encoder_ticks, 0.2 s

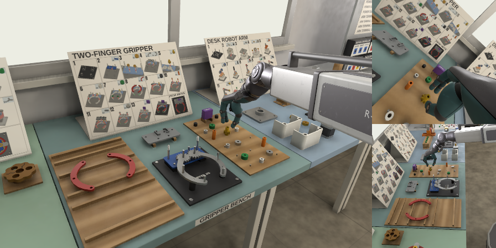R joints 19 79 159 19 -46 -32, 752 -178 54, 0 1 -100, 100 6 0, 27, tips 15 26 122, 23 68 123, 6 68 123, -9 32 78, -18 32 70. Torso joints 637. Base. Camera 83 401 510, 75 -45 -48, -49 -87 5
2262,2942,159,2266,1529,1689,27,15,26,122,23,68,123,6,68,123,-9,32,78,-18,32,70,637,0,0,2048

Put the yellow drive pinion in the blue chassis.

2261,2936,161,2267,1535,1687,27,15,26,122,23,69,123,6,68,122,-9,31,77,-18,32,71,637,0,0,2048
